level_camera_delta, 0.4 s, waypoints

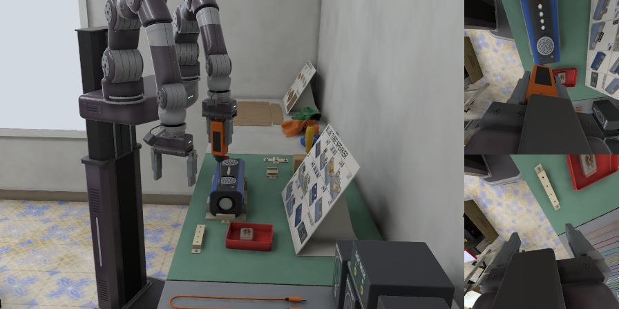R -150 487 1198, 0 100 0, 92 0 -39, 94. L -32 438 1392, 2 100 2, 92 -1 -39, 46. Base. Camera 697, 0 33 94, 100 -1 0

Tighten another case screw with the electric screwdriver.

R500500500 L500507500500501501490 B500500500
